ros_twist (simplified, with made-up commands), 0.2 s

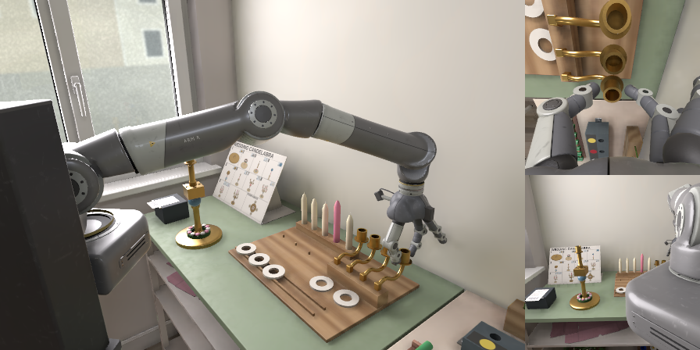R 381 -686 882, 0 0 -100, 68 -73 0, 41, tips 0 -34 176, 30 124 157, 0 31 178, -30 123 158. Base. Camera -496 -482 1405, 93 18 -33, 18 -98 -5

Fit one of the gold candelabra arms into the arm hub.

twist: {linear: {x: 0.000, y: 0.000, z: 0.000}, angular: {x: 0.00, y: 0.00, z: 0.00}}
gripper: {position: 0.031}
thumb: {thumb_x: 0.000, thumb_y: 0.012, thumb_z: 0.000}
index: {index_x: 0.000, index_y: 0.000, index_z: 0.000}
middle: {middle_x: 0.000, middle_y: -0.014, middle_z: 0.000}
ring: {ring_x: 0.000, ring_y: 0.000, ring_z: 0.000}
cmd_vel: {linear: {x: 0.000, y: 0.000}, angular: {z: 0.00}}
